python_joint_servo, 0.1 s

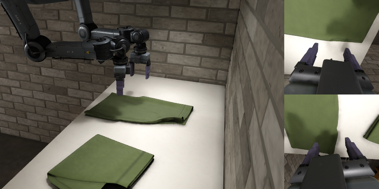R joints 9 -8 -15 87 -33 -100 26, 447 -51 161, 0 0 -100, 39 -92 0, 79. L joints 5 0 -12 95 3 -100 -81, 452 165 157, 0 0 -100, -100 1 0, 78. Torso joints 787. Base. Camera 951 -1037 658, -34 84 -43, 92 38 3
right.servo_j([0.163, -0.146, -0.267, 1.524, -0.577, -1.750, 0.460])
right.gripper.move(0.079)
left.servo_j([0.081, -0.008, -0.213, 1.661, 0.057, -1.741, -1.421])
left.gripper.move(0.078)
torso.move(0.787)
base.move(0.000, 0.000, 0.000)

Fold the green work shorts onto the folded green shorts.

right.servo_j([0.188, -0.140, -0.271, 1.469, -0.620, -1.716, 0.387])
left.servo_j([0.099, -0.013, -0.209, 1.610, 0.054, -1.707, -1.422])
